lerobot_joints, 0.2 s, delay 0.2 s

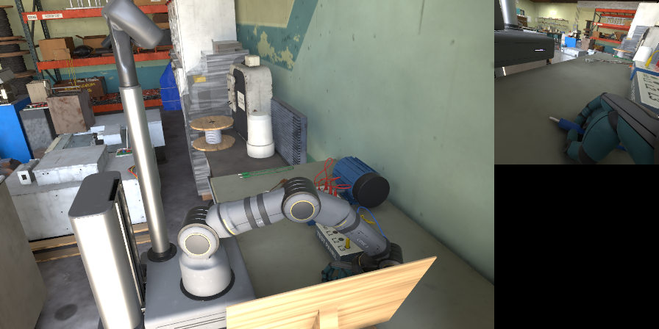R joints 16 64 5 72 18 88 -108, 403 -22 -3, -56 -10 -82, -17 99 0, 2, tips 15 27 89, 16 47 91, 6 36 60. Torso joints 586. Base. Camera 35 -741 764, 19 89 -41, 97 -23 -6
{"j1.pos": 16.2, "j2.pos": 63.6, "j3.pos": 5.5, "j4.pos": 72.5, "j5.pos": 18.2, "j6.pos": 88.0, "j7.pos": -107.7, "grip.pos": 2, "thumb_x.pos": 15.2, "thumb_y.pos": 27.2, "thumb_z.pos": 89.3, "index_x.pos": 15.6, "index_y.pos": 47.1, "index_z.pos": 90.6, "middle_x.pos": 5.7, "middle_y.pos": 36.3, "middle_z.pos": 60.0, "t1.pos": 586.1, "forward.pos": 0.0, "left.pos": 0.0, "turn_left.pos": 0.0}

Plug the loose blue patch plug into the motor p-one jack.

{"j1.pos": 16.3, "j2.pos": 63.4, "j3.pos": 5.5, "j4.pos": 72.6, "j5.pos": 18.2, "j6.pos": 88.2, "j7.pos": -107.7, "grip.pos": 0, "thumb_x.pos": 16.2, "thumb_y.pos": 38.7, "thumb_z.pos": 84.0, "index_x.pos": 17.5, "index_y.pos": 36.6, "index_z.pos": 84.7, "middle_x.pos": 5.8, "middle_y.pos": 36.3, "middle_z.pos": 55.4, "t1.pos": 586.1, "forward.pos": 0.0, "left.pos": 0.0, "turn_left.pos": 0.0}
